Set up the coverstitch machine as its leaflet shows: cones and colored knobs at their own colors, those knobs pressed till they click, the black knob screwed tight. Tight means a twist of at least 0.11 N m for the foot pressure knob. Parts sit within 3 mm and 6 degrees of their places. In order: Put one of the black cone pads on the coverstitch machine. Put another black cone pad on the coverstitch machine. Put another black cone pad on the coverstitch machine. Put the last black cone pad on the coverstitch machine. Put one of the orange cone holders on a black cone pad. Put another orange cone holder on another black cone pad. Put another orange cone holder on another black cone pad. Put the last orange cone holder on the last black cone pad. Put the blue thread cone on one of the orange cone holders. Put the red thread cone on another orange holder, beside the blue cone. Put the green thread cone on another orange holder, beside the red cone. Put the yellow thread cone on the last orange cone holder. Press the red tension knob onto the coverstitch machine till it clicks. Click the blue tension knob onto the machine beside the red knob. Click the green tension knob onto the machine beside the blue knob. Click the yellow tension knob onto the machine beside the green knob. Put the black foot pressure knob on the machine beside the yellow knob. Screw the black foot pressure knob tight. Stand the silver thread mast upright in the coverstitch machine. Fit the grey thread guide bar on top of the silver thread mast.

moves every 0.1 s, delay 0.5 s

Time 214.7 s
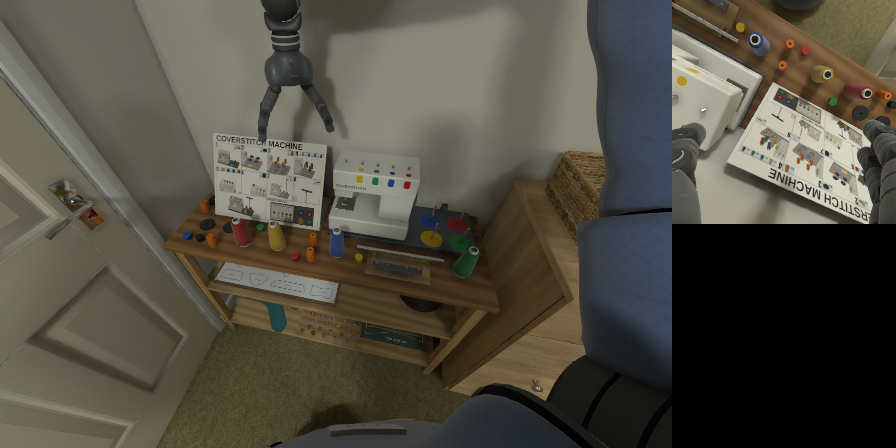C545 R473575411500600500402500478152t500408677i515590678m485590678e565465353

R499499499
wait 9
R499497498
R499493498e499496502
R499487498e499490502
R499481498e499485502
R499478498e499483502
R499473499e499480501
R499472499e498479500
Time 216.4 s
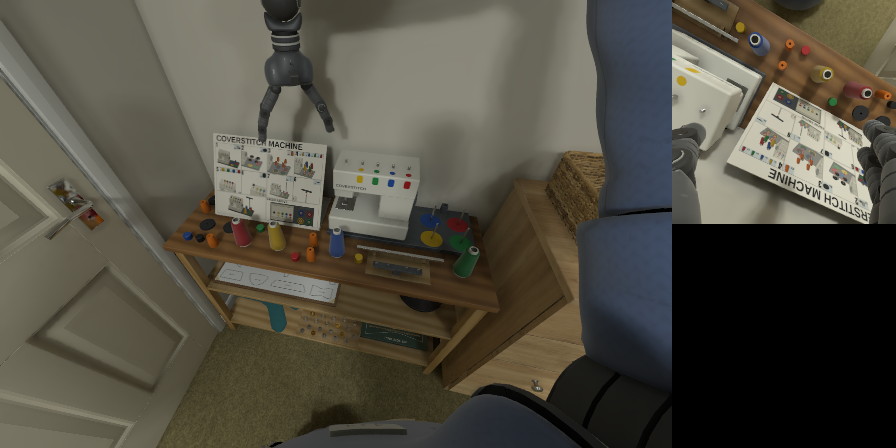C545 R473575411500600500402500478152t500408677i515590678m485590678e565465353

R499475499e498480501
R500478498e499481502
R500478498e499481502
R499478499e499482502
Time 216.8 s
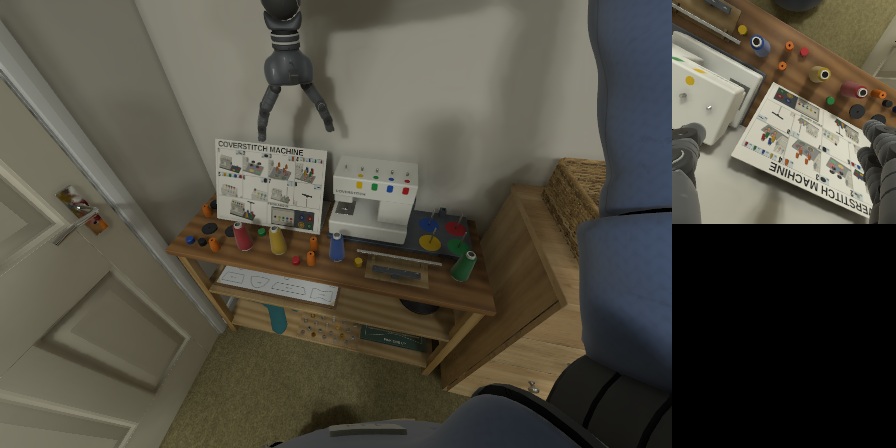C545 R473574411500600500402500478152t500408677i515590678m485590678e565464352

R499479499e498482503
R499478498e498481503
R499477498e499481502
R499477498e499482502
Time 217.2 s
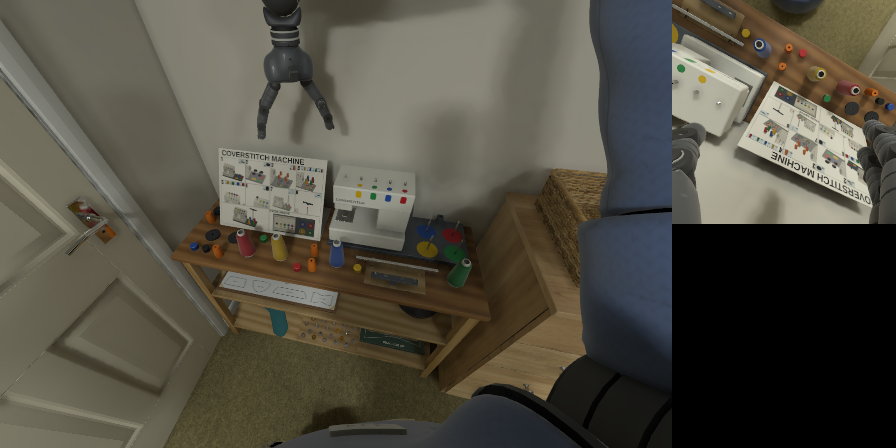C545 R473573411500600500402500478152t500408677i515590678m485590678e565464352

R499477498e498482502
R499478499e498481502
R499479499e498482503
R499479498e499482503
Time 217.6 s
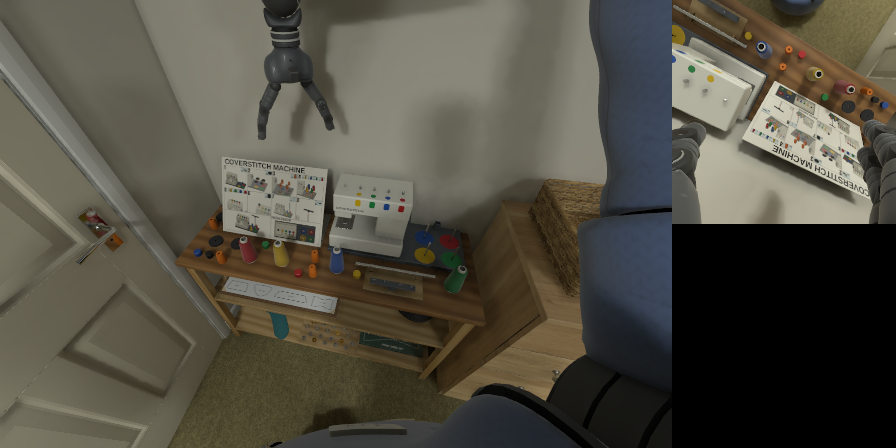C545 R473573411500600500402500478152t500408677i515590678m485590678e565463352

R499478498e499481502
R499477498e499481502
R499478498e499482502
R499481498e499484503
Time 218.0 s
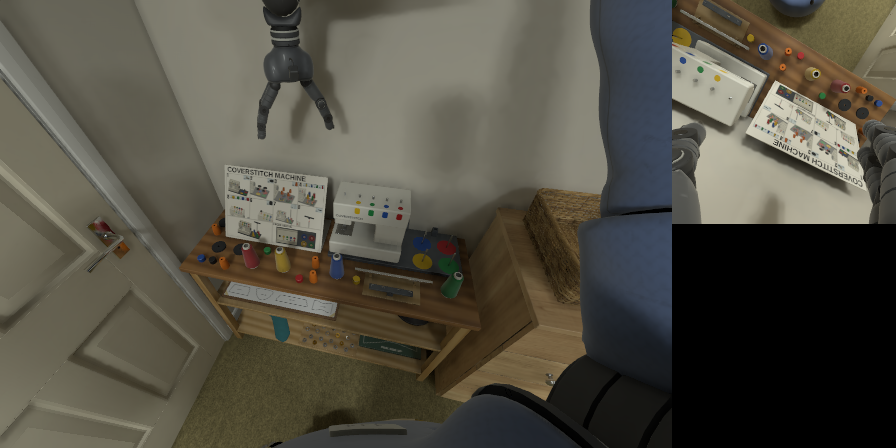C545 R473573411500600500402500478152t500408677i515590678m485590678e565463352

R499487499e499487504
R499493499e498494504
hold
hold
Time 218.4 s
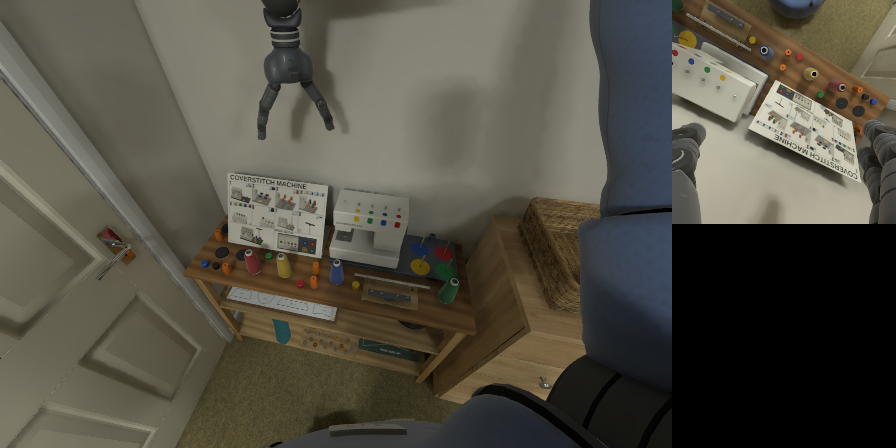C545 R473573411500600500402500478152t500408677i515590678m485590678e565464352

hold
hold
R500498497t500501500i500499500m500499500
R505502491t500509500i500491500m500491500
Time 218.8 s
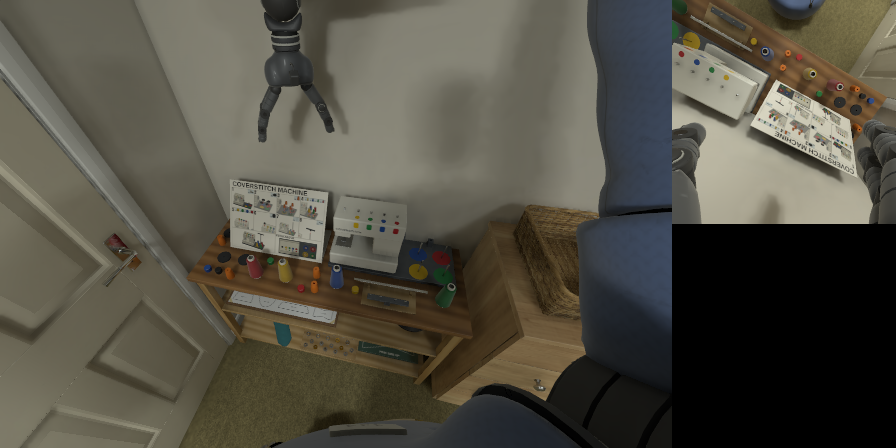C545 R473575411500600500402500478152t500408677i515590678m485590678e565465353

R512507484t500512500i500488500m500488500
R520512477t500511499i500489499m500489499
R526515472t500508499i500490499m500490499
R533520467t500506500i500489500m500489500e539508498
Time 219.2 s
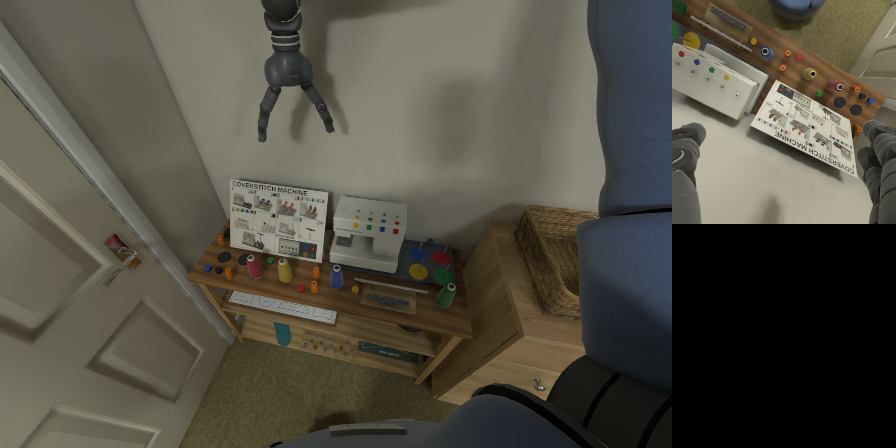C545 R473575411500600500402500478152t500408677i515590678m485590678e565465353

R538524465t500506500i500488500m500488500e543509496
R542527467t500506500i500488500m500488500e546513497
R543529470t500507500i500488500m500488500e546516497
R545530472t500508500i500488500m500488500e546518495
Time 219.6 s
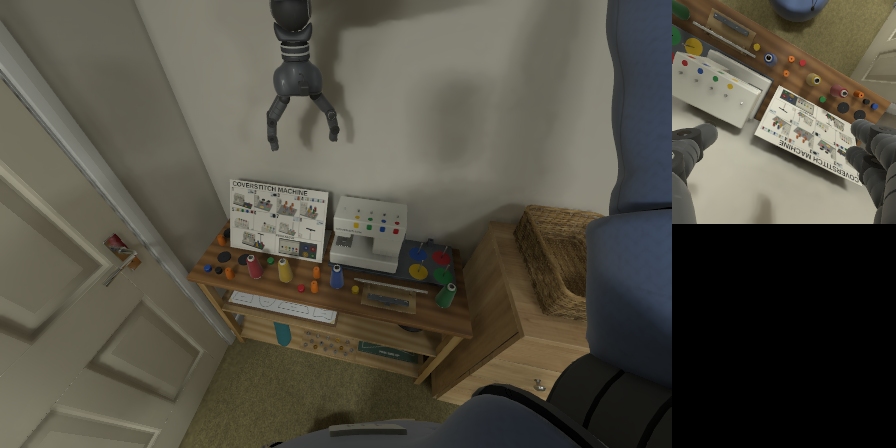C545 R480579404500600500402500478132t500422677i515576678m485576678e573466352

R545529472t500509500i500488500m500488500e546519493
R543527469t500509500i500488496m500488496e545519492
R539524464t500509500i500488491m500488491e542517490
R534520460t500510500i500487485m500487485e537515489
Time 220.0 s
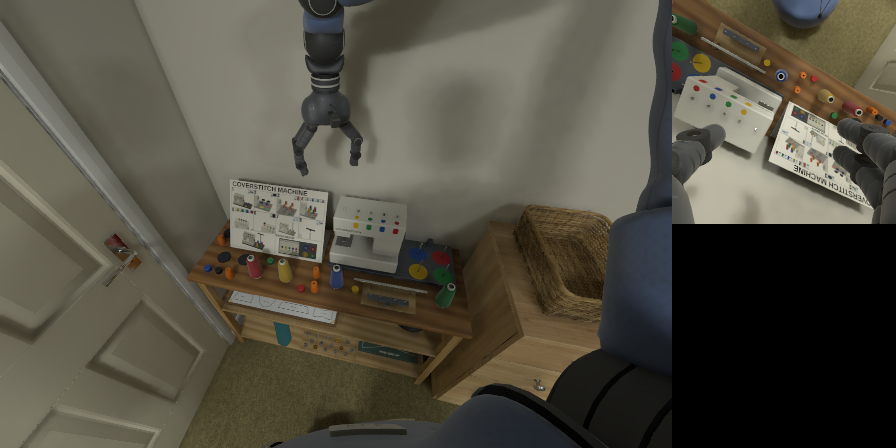C545 R499592390500600500402500478106t500431677i515560678m485560678e596471350

R527516459500500499500t500510500i500495493m500495493e536522493
R520512463t500511494i500497493m500497493e533528498
R516510468t500512488
R511506475t500511485
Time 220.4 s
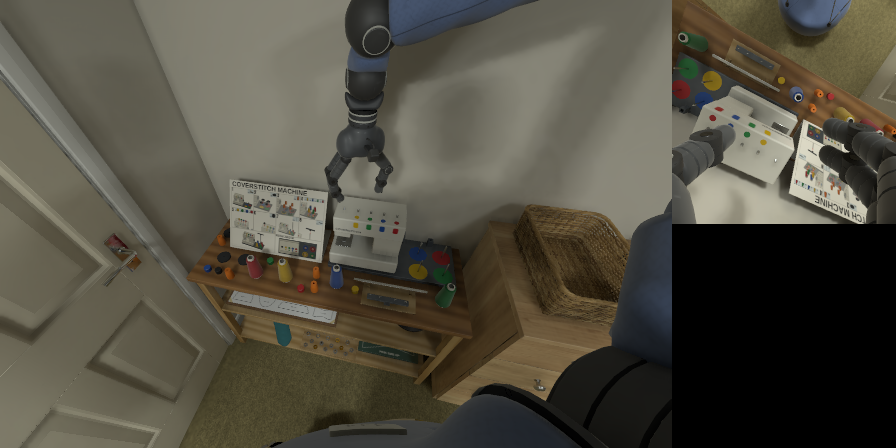C545 R516603378499600500402500478083t500440677i515546676m485546676e610477347

R507504481t500510496i500496498m500496498
R503501489t500498502i500500499m500500499
Rt500499498i500501500m500501500
R499499498t500504497i500498500m500498500
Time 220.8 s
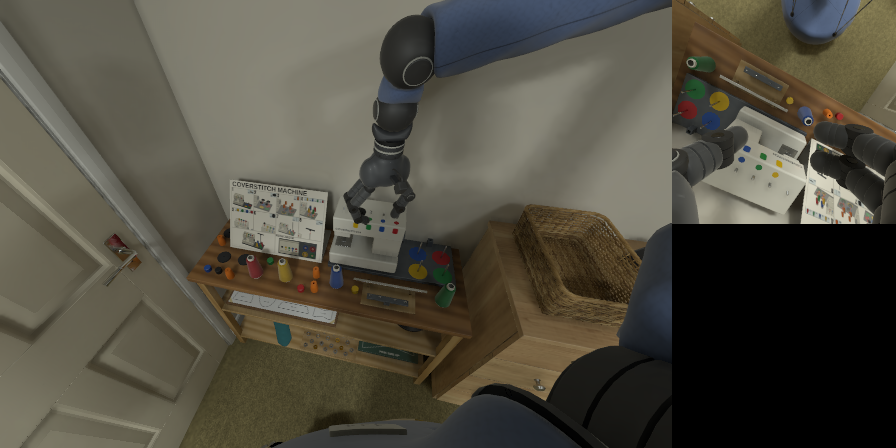C545 R527610363500600501402500478059t500454673i515536663m485536663e625485344

Rt500512495i500492498m500492498
Rt500500497i500501500m500501500
Ri500504501m500504501
R499498498
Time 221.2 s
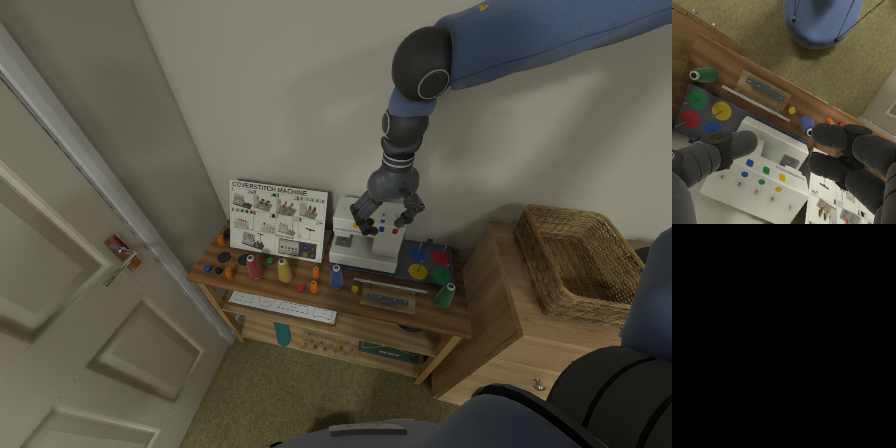C545 R530612356500600500402500478050t500462665i515535661m485535661e629488343

R498497497
hold
hold
hold
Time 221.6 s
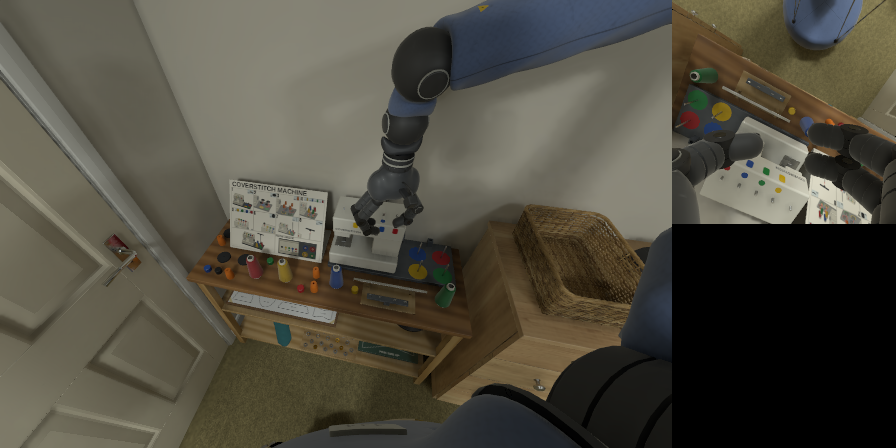C545 R530613356500600500402500478042t500467660i515532660m485532660e629488343

B501501499
B503507495
B508515490
B513524484
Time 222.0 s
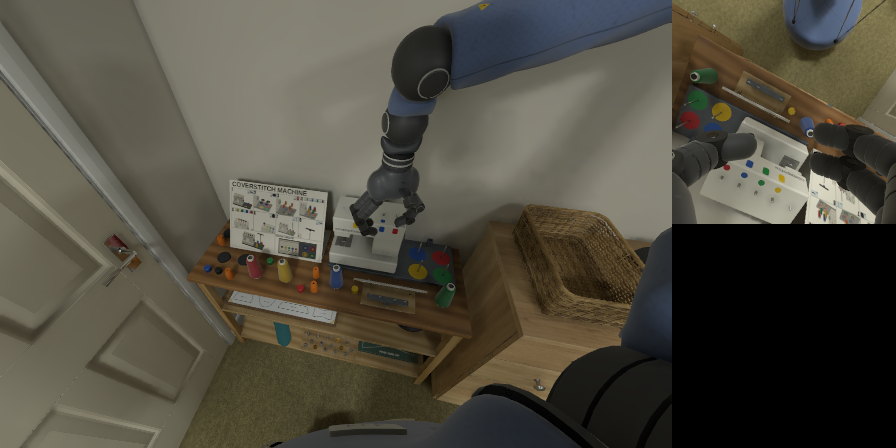C545 R530612356500600500402500478049t500464660i515535661m485535661e629488343

B517532478
B521540472
B525547467
B529552464
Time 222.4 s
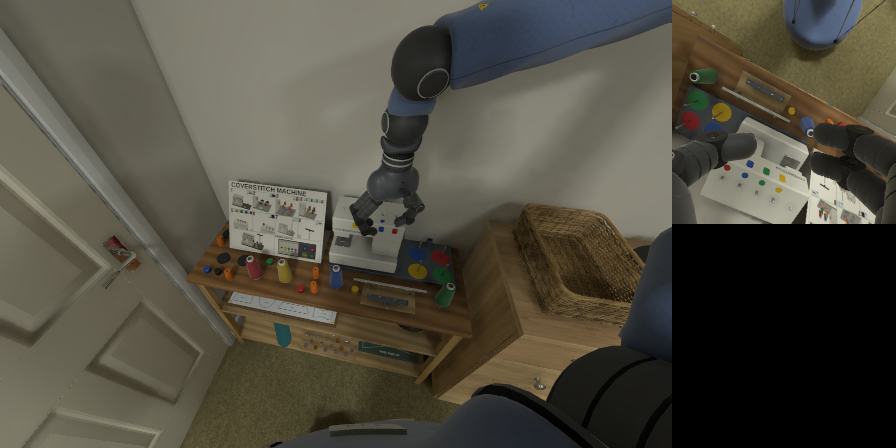C545 R529612356500600500402500478049t500464660i515535661m485535661e627488343

B531556461
B532559459
B533560458
B534560458
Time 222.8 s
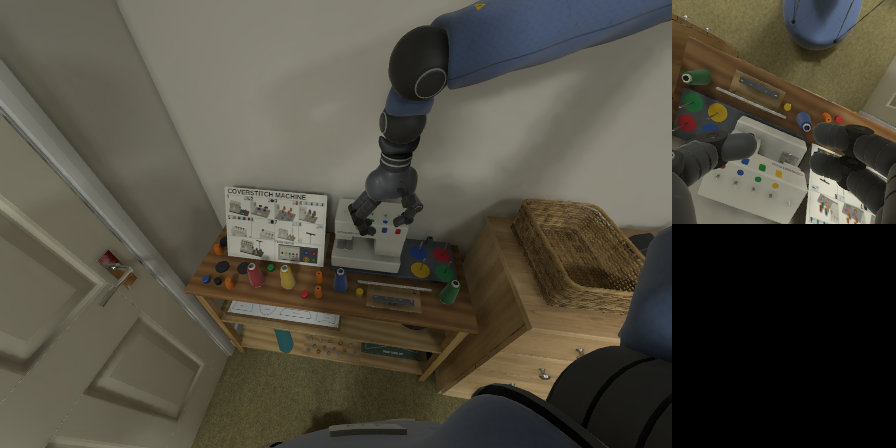C545 R529612356500600500402500478049t500464660i515535661m485535661e628488344

B533559459
B531557461
B528553464
B525547467
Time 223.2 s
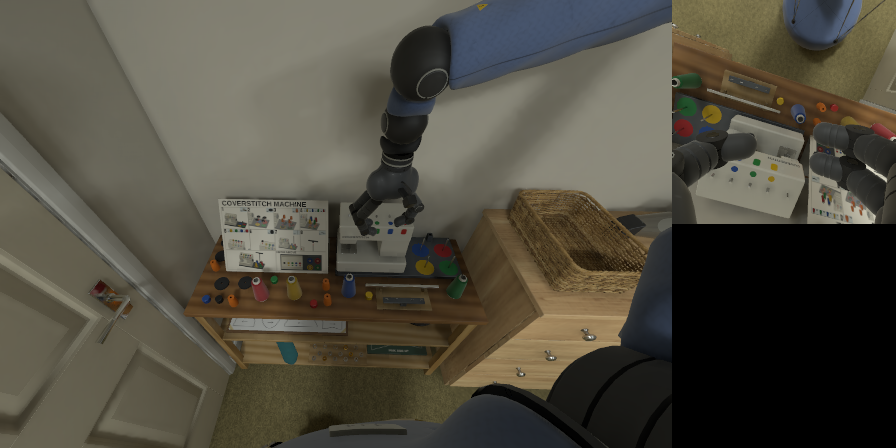C545 R529612356500600500402500478049t500464660i515535661m485535661e630488344

B522540472
B518533477
B513524483
B508515490
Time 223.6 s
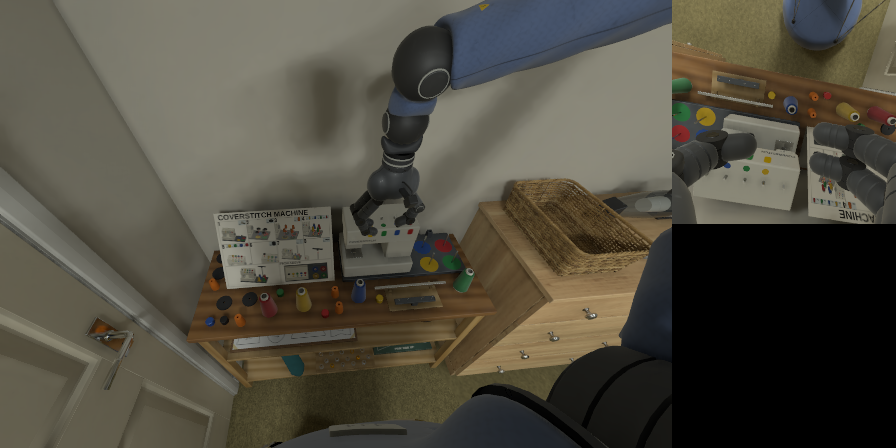C545 R530612356500600500402500478049t500464660i515535661m485535661e630488343

B504507496
hold
hold
hold
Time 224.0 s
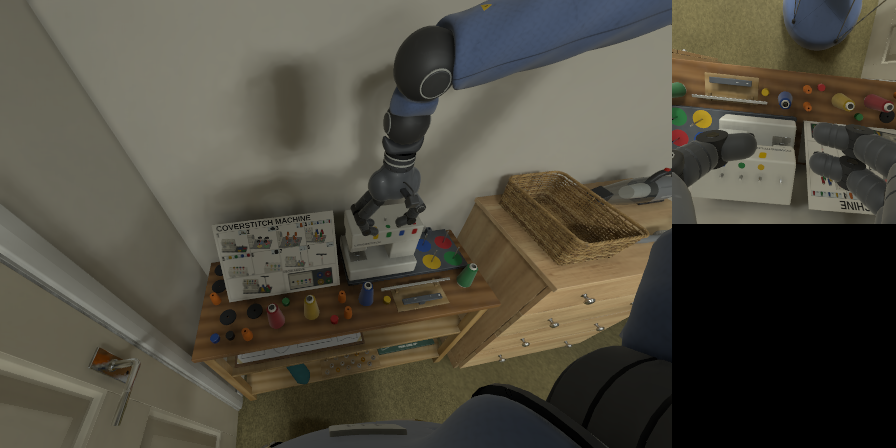C545 R531612356500600500402500478049t500464660i515535661m485535661e632488343

hold
R488505498
R478512497500501500500
R467519496500502500500
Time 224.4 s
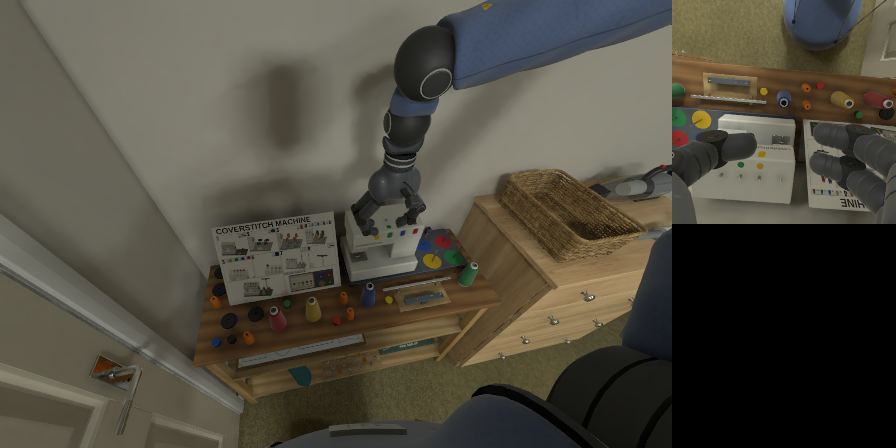C545 R530612356500600500402500478049t500464660i515535661m485535661e630488343

R459524495500502500500e458507530
R451529494500503500500e447509534
R446532493500504501500e441515534
R443534493501504501500e439520534
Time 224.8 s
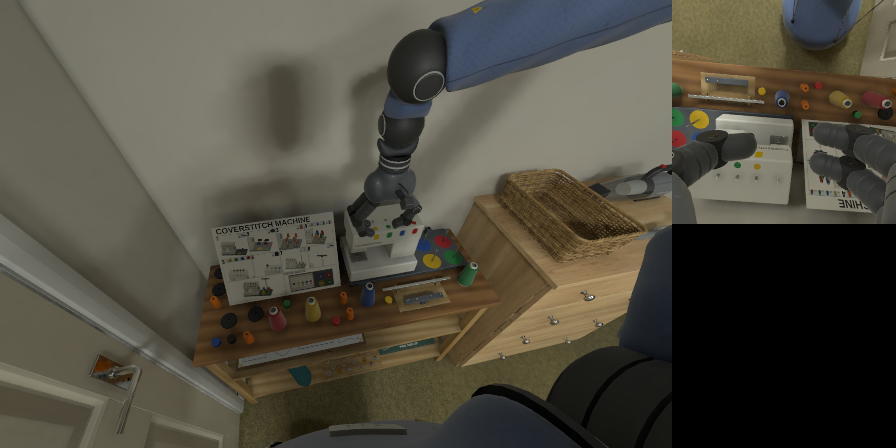C545 R525615356500600500402500479049t500464660i515535661m485535661e624488347

R443534493501504501500e439524531
R443534493500505502500e439527526
R443535493500506502500e439529522
R443535494501505501500e440531520
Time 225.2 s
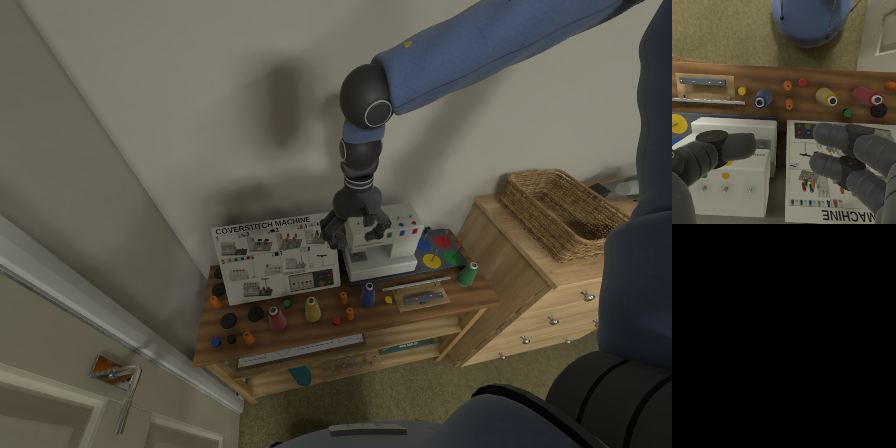C545 R506627354501600499401501483049t500464660i515535661m485535661e600491361

R443534494501505501500e441532516
R443534494501506502500e444533512
R444534493501506502500e445534508
R444535493501506501500e444534505
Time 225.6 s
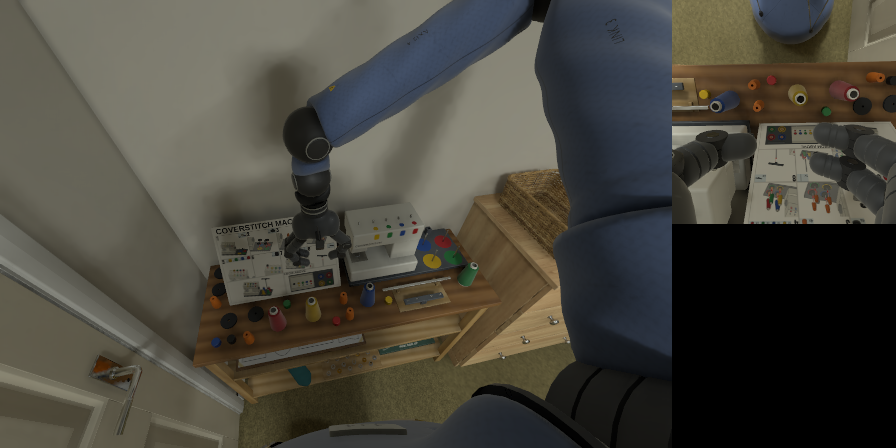C545 R482643352501600499400501491049t500464660i515535661m485535661e571501373

R443535494501505501500e445535502
R443534495501505501500e447536499
R443534495501505501500e449536496
R444535495501505501500e450536493
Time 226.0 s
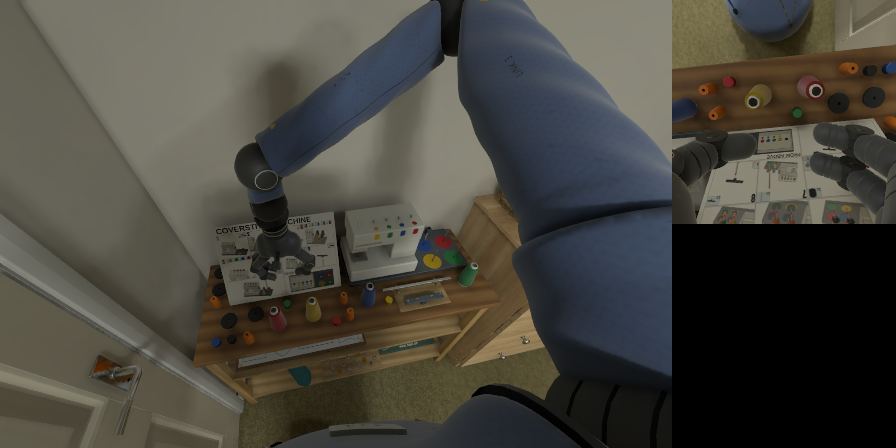C545 R462656350501600499400501498049t500464660i515535661m485535661e551511377

R445536494501505502500e451538490
R449536494501504502500e455536488
R455537494501503501500e461536488
R465535493501503501500e466534487
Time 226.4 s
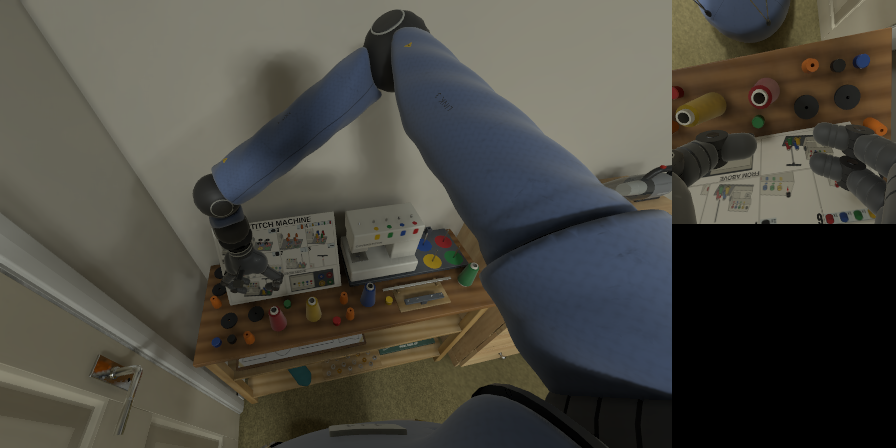C545 R438671347501600499400501506049t500464660i515535661m485535661e526525378

R475531494
R485526495501501501500
R493520496501501501500e496528498
R498511497
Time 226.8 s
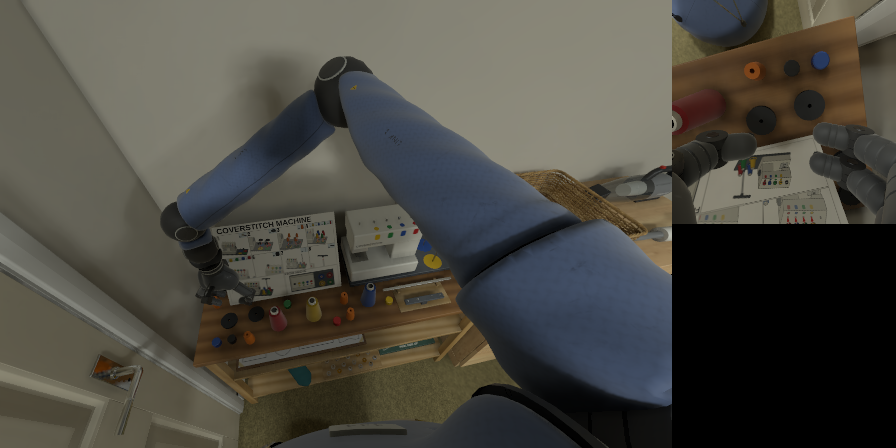C545 R415687345500600499401500512049t500464660i515535661m485535661e504540373

hold
hold
hold
hold
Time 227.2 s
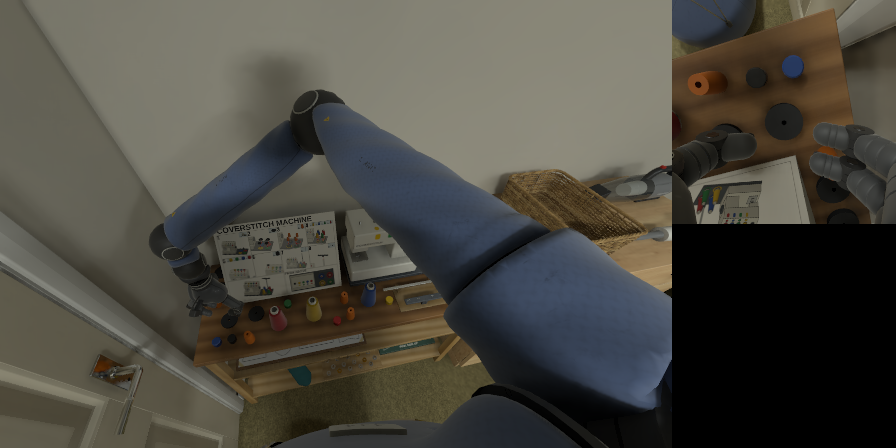C545 R406700343500600499401500515049t500464660i515535661m485535661e492553369

hold
R501499500
hold
hold
